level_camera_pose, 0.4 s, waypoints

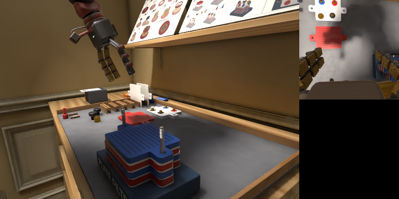R -91 60 604, 38 92 4, 52 -18 -83, 132. Camera 252, -1 23 97, 100 4 0
R477515401538592504552482417132

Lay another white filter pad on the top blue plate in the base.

R475517439551584518553485416132
